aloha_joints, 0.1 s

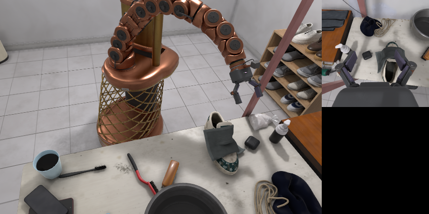R joints -94 13 6 17 116 -13 70, 232 754 254, 50 65 -58, 79 -61 0, 96. Torso joints 458. Camera 958 691 838, -63 -28 -72, -47 88 7
[-1.642, 0.220, 0.106, 0.298, 2.032, -0.220, 1.230, 1.00, 0.458]

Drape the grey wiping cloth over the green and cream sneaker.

done
